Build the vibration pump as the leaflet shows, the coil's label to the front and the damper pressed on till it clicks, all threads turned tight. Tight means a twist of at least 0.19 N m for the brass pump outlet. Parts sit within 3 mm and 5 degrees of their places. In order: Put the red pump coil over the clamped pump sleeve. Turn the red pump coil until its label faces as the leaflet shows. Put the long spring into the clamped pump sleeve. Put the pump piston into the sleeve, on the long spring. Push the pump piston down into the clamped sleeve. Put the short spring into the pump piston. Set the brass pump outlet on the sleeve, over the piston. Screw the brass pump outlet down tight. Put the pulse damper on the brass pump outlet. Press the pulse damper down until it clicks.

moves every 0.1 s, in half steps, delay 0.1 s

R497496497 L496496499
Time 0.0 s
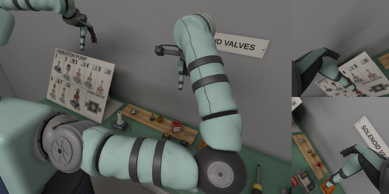C535 R532569376500600500527500596081t513490603i518589604m503590605e534569296 L441560434500600500473500404081t513510603i518411604m503410605e360522411

L484496496500498500500
L467498490
R496496499 L442498484500494500500
L419496479500492500500
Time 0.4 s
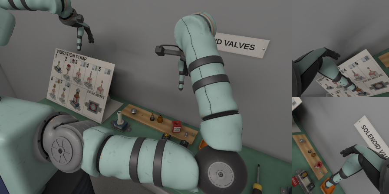C535 R532569376499600500527500596081t513490603i518589604m503590605e534569296 L435560432500600500476500403081t513510603i518411604m503410605e353520410

L404496474500490500500
L394496473500488500500
L391498473499488501500
L394498473499488501500
